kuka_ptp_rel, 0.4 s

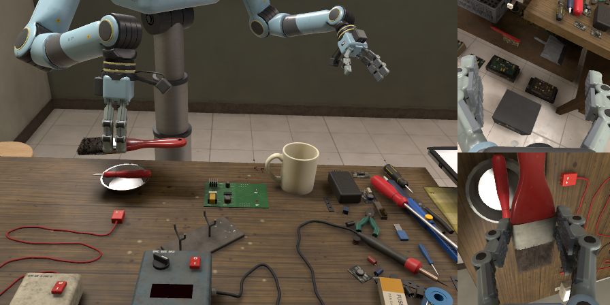R joints 7 39 108 26 -104 141, 424 -470 116, 17 -24 -95, 70 -65 29, 49. L joints 10 20 98 50 -54 -20, 589 255 143, 75 -44 -50, -40 -90 19, 104. Torso joints 638. Camera 1140 -874 567, -60 62 -50, 71 71 3

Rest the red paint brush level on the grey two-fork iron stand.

R: PTP_REL {A1 18.23, A2 -11.06, A3 -17.99, A4 -11.10, A5 1.72, A6 -20.84}
R: GRIP(40.2)
L: PTP_REL {A1 -0.11, A2 0.02, A3 0.21, A4 -0.07, A5 -0.01, A6 0.11}
